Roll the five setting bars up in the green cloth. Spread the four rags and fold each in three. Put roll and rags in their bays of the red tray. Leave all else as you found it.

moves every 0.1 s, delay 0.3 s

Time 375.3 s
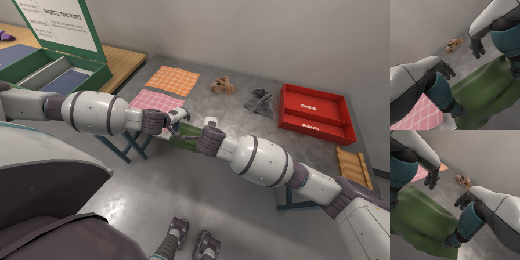C557 R517655341503599513523486596100t521497653i530618655m505618655e615615259 L483654353506599512456514411100t521502653i530382655m506382655e357568314 E524557

R500510500 L500511500
R500508500 L500508501
R500504500 L500504500
hold
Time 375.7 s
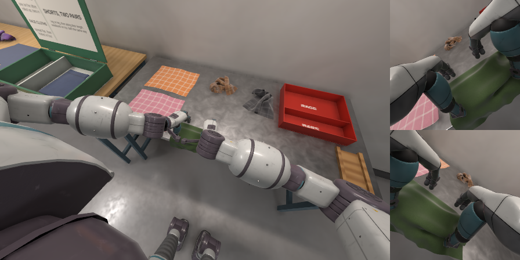C557 R517661340503599513523486596100t521497653i530618655m505618655e615616257 L483660353506599512455514411100t521502653i530382655m506382655e358571314 E524557

R500501500
Lt501500500
Rt501501500
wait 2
L500501501
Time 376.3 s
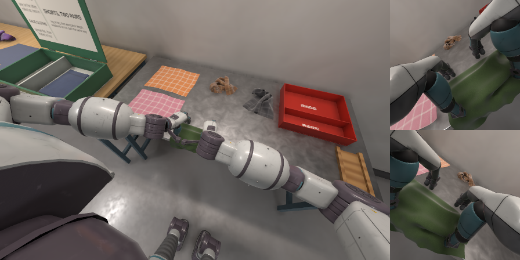C557 R517662340503599513523487597100t521498653i530618655m505618655e614617257 L483662353506599512455513411100t521502653i530382655m506382655e358572314 E524557

R500502500 L500502501t501501500
R501502501 L500503501
R501502503 L501503502
R502502505 L502503505
R503502508 L502502508
R504502511 L503502510t501498500e504500504
R505502513 L505502513t501497501e505500506
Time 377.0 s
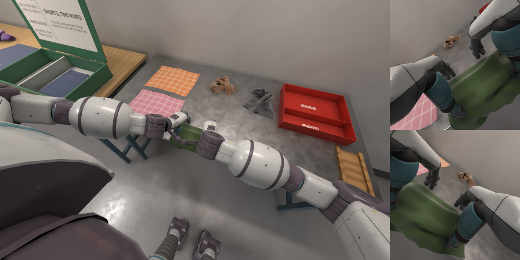C557 R517662341503599513523487597100t521497653i530618655m505618655e614617257 L483662354506599512455513411101t521503653i530382655m506382655e359572315 E524557

R506502514t501503500 L506502515t501496501
R506502516 L506502516t500495501
R506502518t501504501e502494506 L506502518t500493501
R506502519t500504501 L506502520
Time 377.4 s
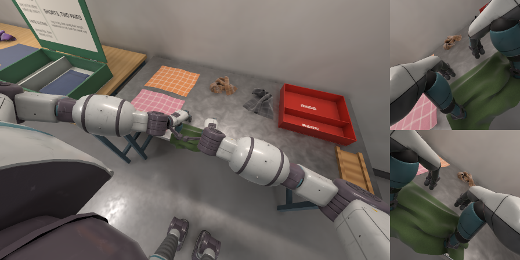C557 R518662345503599512523487597101t521496653i530618655m505618655e614616258 L484662357506599511455513411103t522506653i530382655m506382655e360572317 E524557

R507502519 L507502520t500494501
R507502519t500505501 L507502520t500494501
R508502519 L507502519
R507502518 L507502519
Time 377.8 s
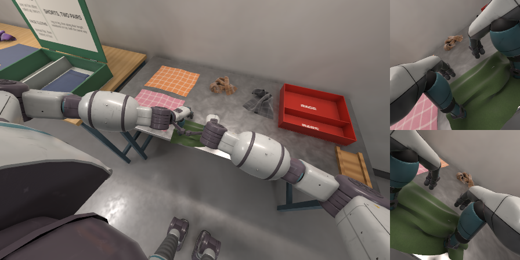C557 R521662351503599512523487597101t522496653i530618655m505618655e615614261 L487662364506599511455512411102t522504653i530382655m506382655e363573319 E524557

R507502517e501495505 L506503518
R506502516t501504501 L505503517t501495500
R506502515 L505502515
R505503513t501504500 L505502514
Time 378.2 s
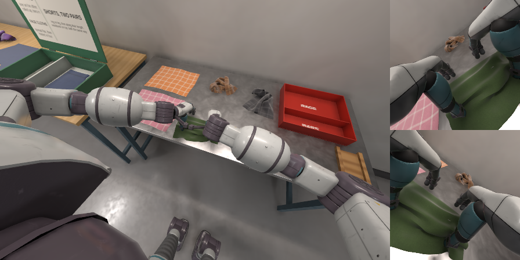C557 R523662358503599512523488597100t521498653i530618655m505618655e614613263 L490662371505599511455512411100t521502653i530382655m506382655e366575322 E524557

R505503511 L504502512
R504503508 L503503509t500498501
R502502506502499499500 L502503506
Rt500502501
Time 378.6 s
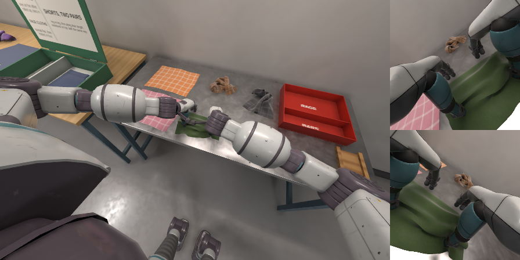C557 R525662364502599512523487597099t521498654i530618655m505618655e614611265 L492662377505599511455512411098t521500653i530382655m506382655e369576324 E524557

hold
Lt501497500
hold
Rt500501500
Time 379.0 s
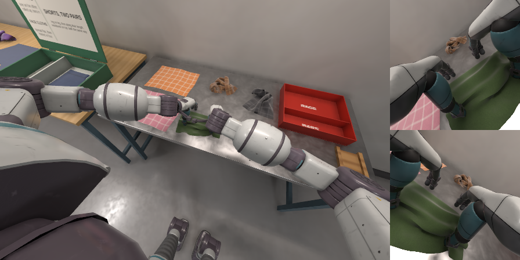C557 R526662366503599513522487597098t522499653i530618655m505618655e614611266 L492662379506599511455512411100t521502653i530382655m506382655e370576324 E524557

R500503498 L499503500
R498503495 L499503499
R497503491 L499503498t500497501
R496503489t500499500e501502496 L498503497e498498499
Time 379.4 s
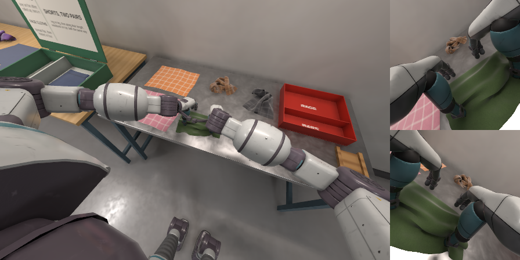C557 R526662366503599513522487597098t521499654i530618655m505618655e614611265 L492662379506599511456512411100t522502653i530382655m506382655e370576324 E524557

R495503487t501498500e502502495 L497503495
R495503486t501497500e501504495 L497503495t501501500
R494503485t501497499e501505494 L497503495t501503500
R494503485t501497499 L498503495
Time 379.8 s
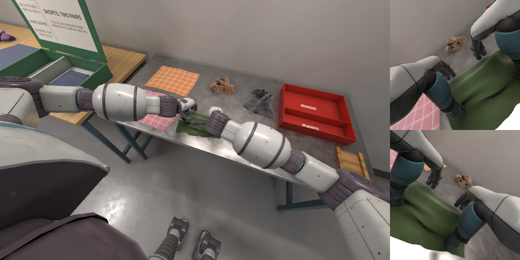C557 R525662363503599513522486597097t521501654i530618655m505618655e614611264 L492662378506599511455513411096t521498654i530382655m506382655e369576324 E524557

R495502486t501497499 L498503494t501505500
R495502487 L498503494t501504499
R496502489t502498500 L497503494t501504499
R496501490t501503500i500499500m500498500 L497502494m500502500
